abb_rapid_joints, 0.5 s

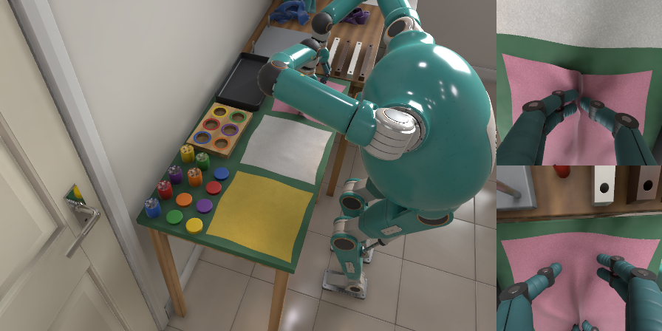R joints 73 95 -55 137 87 -77 -117, 356 -293 26, 0 0 -100, -100 0 0, 51, tips 0 -35 146, 12 34 147, -12 34 147. L joints 123 16 -90 94 -85 73 102, 361 -139 16, -1 0 -100, 100 0 -1, 3, tips 0 10 144, 12 -10 145, -12 -11 146. Torso joints 385. Base. Camera 181 1010 1009, 21 -62 -76, -94 -33 1
T_ROB_R: MoveAbsJ [72.6,95.4,-54.8,137.0,86.9,-77.2,-117.0], vmax, fine, tool0;
T_ROB_R: g_MoveTo 51.4;
T_ROB_R: Set_thumb [0.0,-34.7,145.6];
T_ROB_R: Set_index [11.5,33.6,146.8];
T_ROB_R: Set_middle [-11.5,34.0,146.9];
T_ROB_L: MoveAbsJ [123.0,16.1,-90.4,93.8,-85.2,73.5,102.4], vmax, fine, tool0;
T_ROB_L: g_MoveTo 3.0;
T_ROB_L: Set_thumb [0.0,9.9,143.9];
T_ROB_L: Set_index [11.5,-9.8,145.5];
T_ROB_L: Set_middle [-11.5,-10.6,145.5];
Set_torso [384.7];
Set_base [0.0,0.0,0.0];

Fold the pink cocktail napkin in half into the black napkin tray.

T_ROB_R: MoveAbsJ [71.7,94.5,-55.5,136.7,85.2,-76.7,-116.7], vmax, fine, tool0;
T_ROB_R: g_MoveTo 50.8;
T_ROB_R: Set_thumb [0.0,-35.1,145.7];
T_ROB_R: Set_index [11.5,33.7,146.9];
T_ROB_R: Set_middle [-11.5,33.2,146.9];
T_ROB_L: MoveAbsJ [122.9,16.0,-90.5,93.7,-85.3,73.4,102.4], vmax, fine, tool0;
T_ROB_L: g_MoveTo 7.7;
T_ROB_L: Set_thumb [0.0,12.8,144.9];
T_ROB_L: Set_index [11.5,-12.2,146.6];
T_ROB_L: Set_middle [-11.5,-11.4,145.7];
Set_base [0.0,0.1,0.0];
